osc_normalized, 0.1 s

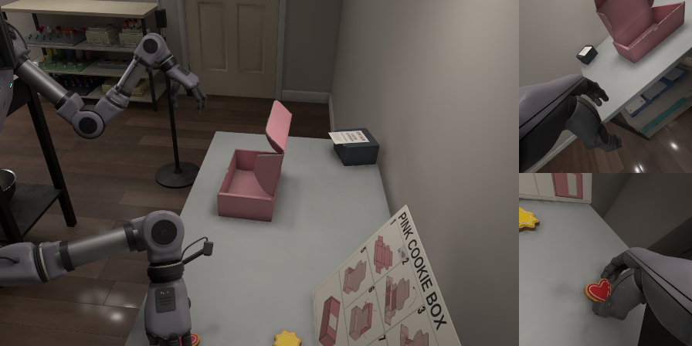R 377 -658 814, 0 0 -100, -15 -99 0, 46, tips 15 16 124, 23 77 125, 5 78 125, -11 40 61, -27 38 55. L 563 143 925, 0 0 -100, -84 55 0, 70, tips 15 -4 124, 24 -89 125, 5 -89 125, -11 -40 66, -27 -38 59. Base. Camera 345 -1122 1506, 30 77 -56, 94 -35 2

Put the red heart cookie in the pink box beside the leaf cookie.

[0.000, -0.001, 0.020, 0.000, 0.000, 0.000, 0.34, 0.000, 0.000, 0.000, 0.000, 0.000, 0.000, 0.000, 0.000, 0.000, 0.000, 0.000, 0.000, 0.000, 0.000, 0.000, 0.000, 0.000, 0.000, 0.000, 0.000, 0.000, -0.45, 0.000, 0.000, 0.000, 0.000, 0.000, 0.000, 0.000, 0.000, 0.000, 0.000, 0.000, 0.000, 0.000, 0.000, 0.000, 0.000, 0.000, 0.000]
